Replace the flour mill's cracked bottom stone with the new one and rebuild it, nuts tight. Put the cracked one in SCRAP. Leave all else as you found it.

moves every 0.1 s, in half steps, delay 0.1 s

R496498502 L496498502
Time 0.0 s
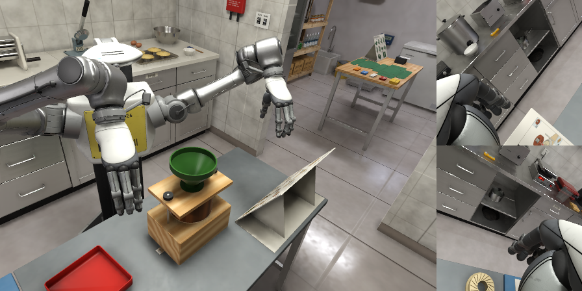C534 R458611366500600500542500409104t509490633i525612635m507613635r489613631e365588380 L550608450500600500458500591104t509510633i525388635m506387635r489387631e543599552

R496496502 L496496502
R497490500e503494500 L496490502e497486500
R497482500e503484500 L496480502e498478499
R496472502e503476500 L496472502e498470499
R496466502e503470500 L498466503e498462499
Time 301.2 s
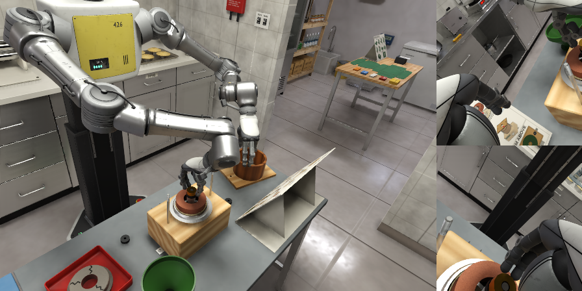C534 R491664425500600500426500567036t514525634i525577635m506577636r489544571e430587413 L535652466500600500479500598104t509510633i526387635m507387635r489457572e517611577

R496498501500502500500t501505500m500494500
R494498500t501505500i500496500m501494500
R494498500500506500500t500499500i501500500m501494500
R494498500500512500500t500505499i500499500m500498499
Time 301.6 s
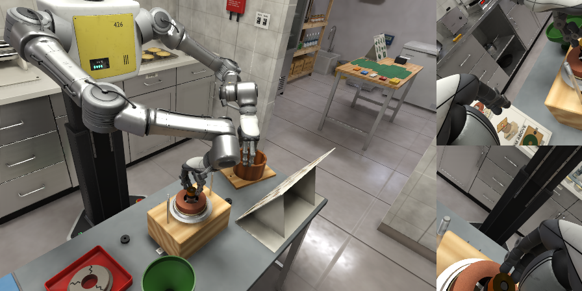C534 R491664426500600500426500568029t515528635i525574635m507571636r489544571e430587413 L535652466500600500479500598104t509510633i526387635m507387635r489457572e517611578

R494498500500534500500t501514497i499495499m499495497r500500497
R496498498500560500500t502522494i499491498m499491496e463502463
R494498497501588499500t502523493i499490497m500491496r500500497
R492498497500610497500t502523493i499490497m500490496r500500497
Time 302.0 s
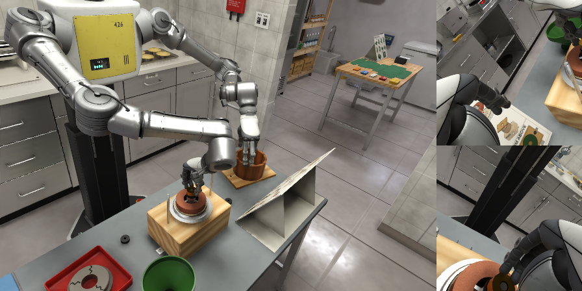C534 R491664426500600499445500583026t515529634i526573635m506569635r489544569e426588408 L535652466500600500479500598104t509510633i526387635m507387635r489457572e517611577

R490498498501622499500t502522493r500500497e389514417
R490498498501622499500t502522493r500500497e389504426
R490498501501614499500t502522494r500501497e404500442
R490498501503602497500t502522494r500501497e418496456
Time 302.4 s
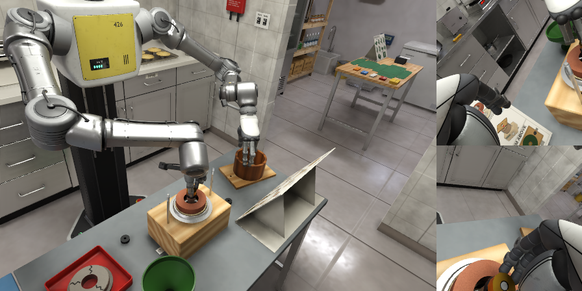C534 R491664425499600498524502597025t515530634i526572635m507569635r489544566e405589392 L535652466500600500479500598104t509510633i526387635m507387635r489457572e517611578

R490500504503596497500t502522493r500501497e426522474
R490500507502594496500t502522493r500501497e428562493
R491498508502594496500t502522493i498489497e436592514
R491498508500602497500t502522493r500501499e451612538
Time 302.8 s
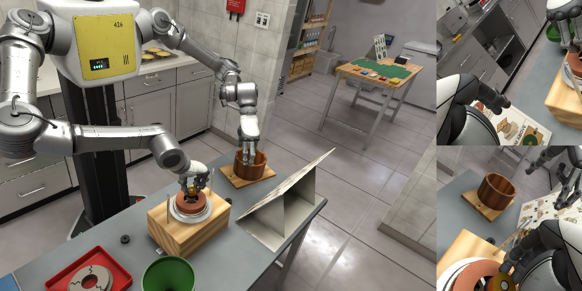C534 R490664425499600499582502557025t515530634i526573635m506570635r489545562e389593385 L535652466500600500479500598104t509510633i526387635m507387635r489457572e517611578

R493500510500614497500t502521493e473624561
R494498511500622497500t502521493e502618578
R497498511500624497500t502521493e533602590
R498498510499624499500t502521494e559582598
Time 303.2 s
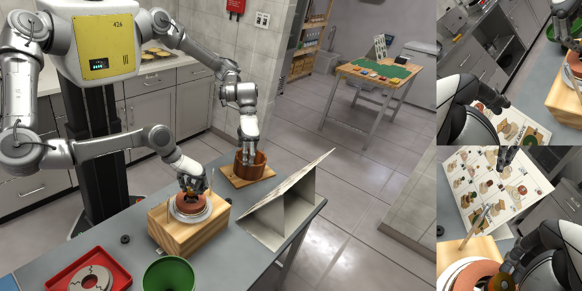C534 R490664425499600501598501481025t515531634i526573635m506570635r489546561e382617396 L535652466500600500479500598104t509510633i526387635m507387635r489457572e517611578

R500498511497620500500t502521494e579552593
R501498510497584500500t502521493i498489497e565524563
R500498508497536500500t502521493
Rt502521494
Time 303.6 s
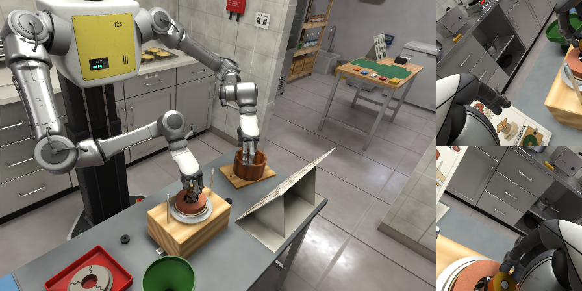C534 R490664425501600501556500417025t515531634i526573635m506571635r489546561e393629413 L535652466500600500479500598104t509510633i526387635m507387635r489457572e517611577

Rt502521494
R497498500500500500500t502520494
Rt502520494
Rt502521493
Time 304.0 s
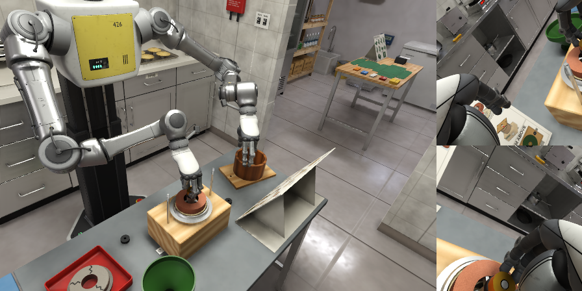C534 R489664425501600500553500415025t515531634i526574635m506570635r489546561e394629413 L535652466500600500479500598104t509510633i526387635m507387635r489457572e517611578

Rt502521493
R497498500t502521493
Rt502521493
Rt502521493
Rt502521493
Rt502521493
Rt501512497i499494499m500494498
R498498504500498500500t500501500i500499500m500499500
R500498506500496500500t500499500i500501500m500501500
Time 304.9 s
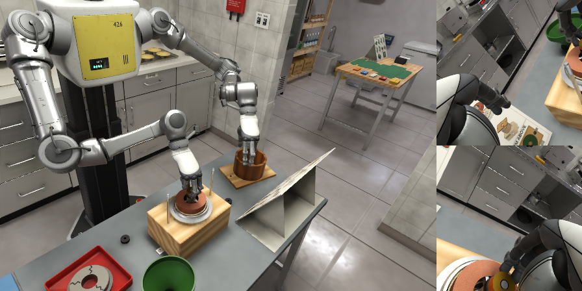C534 R489664425501600500553500415026t515530634i526574635m506570635r489546561e394629413 L535652466500600500479500598104t509510633i526387635m507387635r489457572e517611577

R500498506500490500500
R498498504500474500500t500499500i500501500m500500499
R499498501500446500500m500500499
R497498500501416501500t500497500i500503500m500502500e453456429
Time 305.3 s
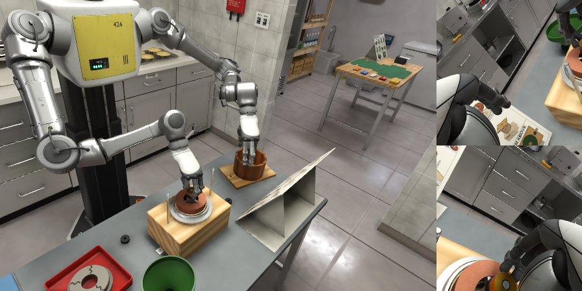C534 R490664426500600499560499420030t515529634i526576635m506574636r489546561e393628412 L535652466500600500479500598104t509510633i526387635m507387635r489457572e517611577

R496496498503394500500m501502500
R493498498503384500500i500501500e455416414
R496496498503382497500i500499500m500500499
R497496497503386497500i500498500m500499499
